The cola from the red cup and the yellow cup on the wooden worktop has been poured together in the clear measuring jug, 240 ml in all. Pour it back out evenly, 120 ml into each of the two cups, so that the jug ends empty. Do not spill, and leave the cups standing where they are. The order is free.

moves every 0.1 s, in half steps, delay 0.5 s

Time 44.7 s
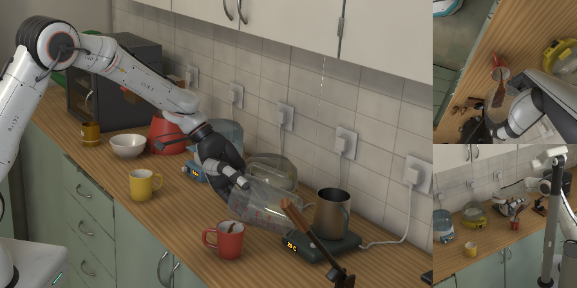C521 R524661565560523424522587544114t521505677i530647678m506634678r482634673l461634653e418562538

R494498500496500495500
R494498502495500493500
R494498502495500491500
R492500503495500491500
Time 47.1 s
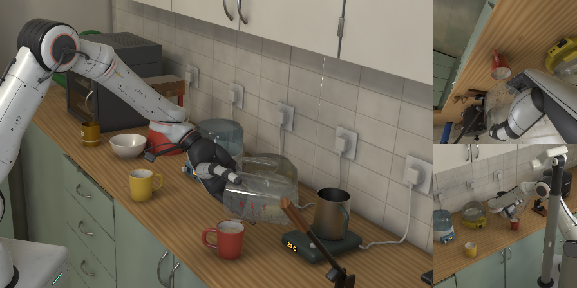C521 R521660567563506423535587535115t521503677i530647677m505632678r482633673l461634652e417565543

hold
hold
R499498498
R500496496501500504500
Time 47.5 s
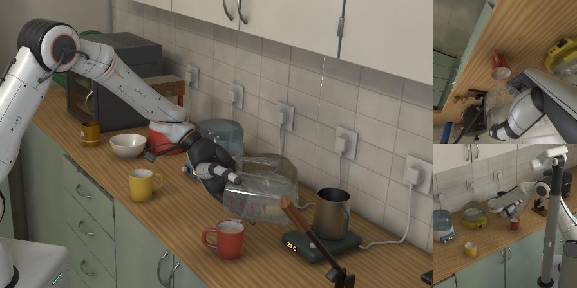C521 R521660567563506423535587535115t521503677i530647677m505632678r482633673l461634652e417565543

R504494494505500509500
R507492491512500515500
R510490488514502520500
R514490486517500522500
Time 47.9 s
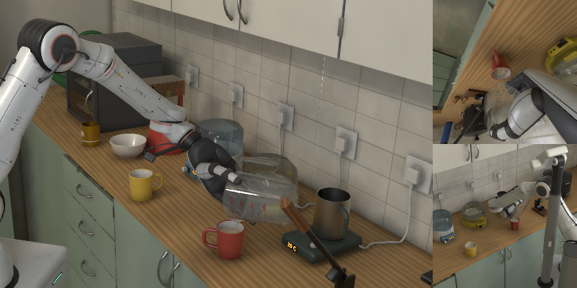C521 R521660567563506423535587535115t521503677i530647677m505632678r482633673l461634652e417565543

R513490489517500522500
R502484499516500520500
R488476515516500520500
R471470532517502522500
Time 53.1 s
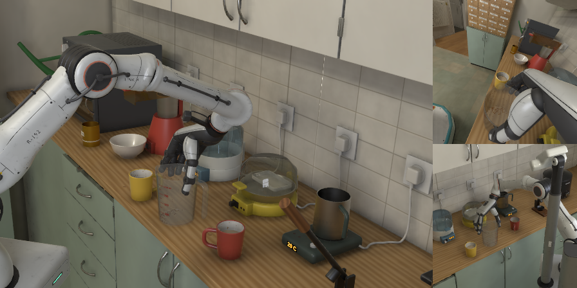C521 R478671618471595486457500590129t521494676i530652676m505637678r482640673l462635652e436577542

Rt500500499i500498500l499506496
Ri500497502r500502499
Ri500496503
Ri500496504
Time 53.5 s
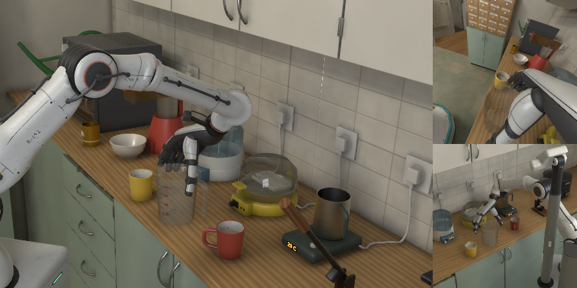C521 R478671618471595486457500590136t522471669i530673662m505660671r482658667l461654641e436577542

Ri500496504
Ri500495504
Ri500495503
Ri500496503
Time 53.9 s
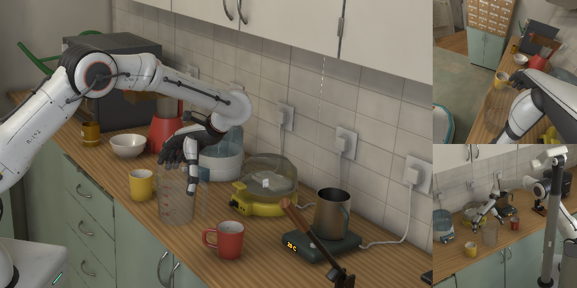C521 R478671618471595486457500590136t522471668i530670663m505662670r482663664l460658638e436577542

hold
Ri500499501
hold
hold
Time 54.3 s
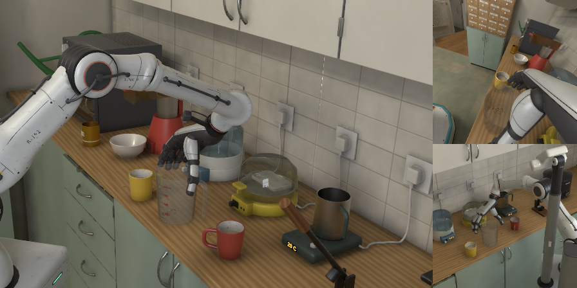C521 R478671618471595486457500590136t522471668i530664667m505662670r482663665l460658638e436577542

R497490497
R497476497
R494456496
R493436494
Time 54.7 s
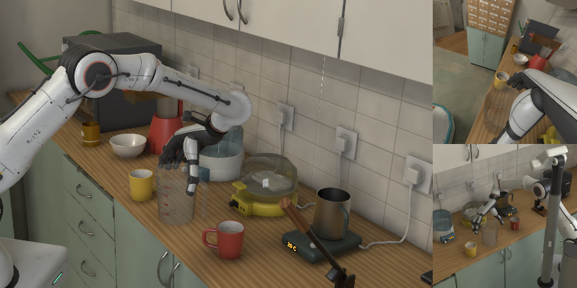C521 R478671618471595486457500590136t522471668i530662669m505662670r482663665l460658638e436577542

R488418490
R480406482
R467408468
R455420455
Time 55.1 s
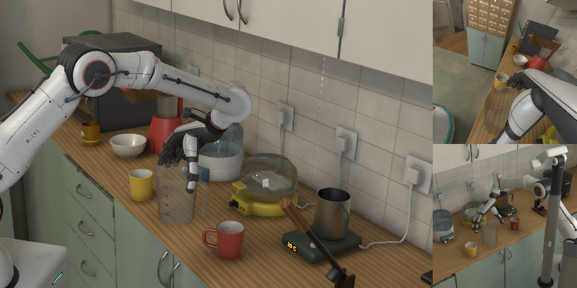C521 R478667618471595486457500590136t522471668i530662669m505662670r482663665l460658638e435575541

R451444448
R449466449
R459484460
R471492472
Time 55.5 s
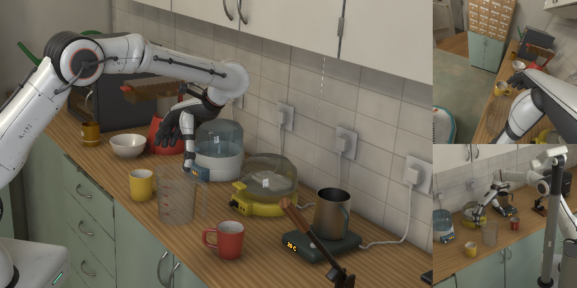C521 R474648614471595487457500590136t522471668i530662669m505662670r482663665l460658638e428567535

R483498483
hold
hold
hold
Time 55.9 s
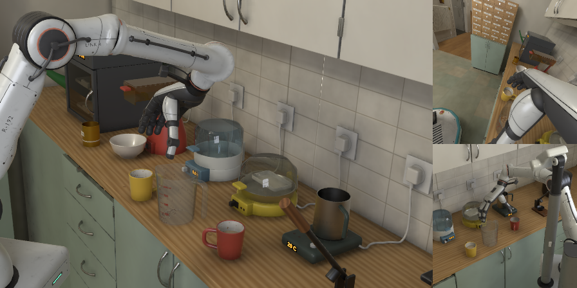C521 R464640604472595487457500590136t522471668i530662669m505662670r482663665l460658638e417558527

hold
hold
hold
hold
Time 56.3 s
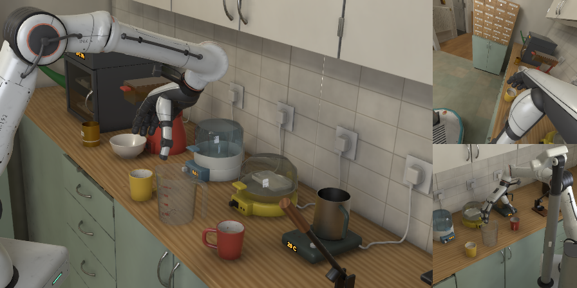C521 R462639602471595486457500590136t522471668i530662669m505662670r482663665l460658638e416557526

hold
hold
hold
hold
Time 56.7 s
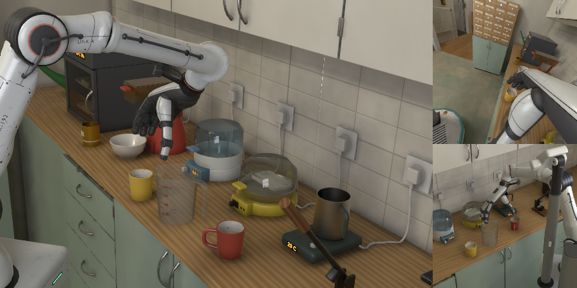C521 R462639602471595486457500590136t522471668i530662669m505662670r482663665l460658638e416557526

hold
hold
hold
hold
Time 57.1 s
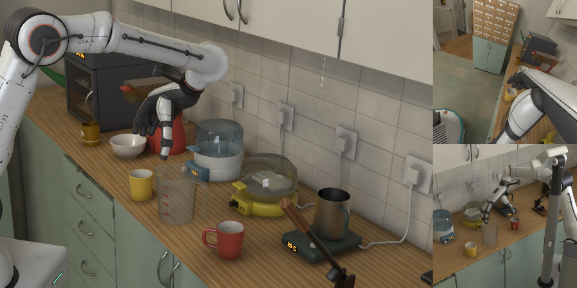C521 R462639602471595486457500590136t522471668i530662669m505662670r482663665l460658638e416557526

hold
hold
hold
hold
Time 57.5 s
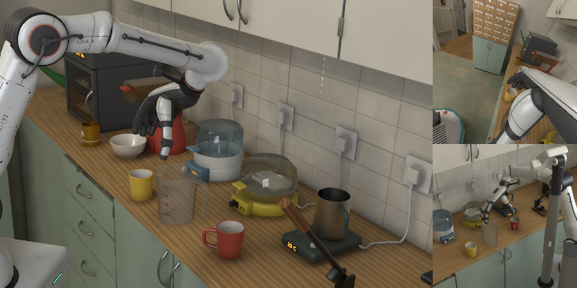C521 R462639602471595486457500590136t522471668i530662669m505662670r482663665l460658638e416557526

hold
hold
hold
hold
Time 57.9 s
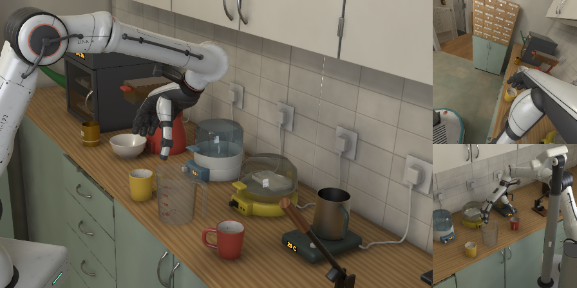C521 R462639602471595486457500590136t522471668i530662669m505662670r482663665l460658638e416557526

done
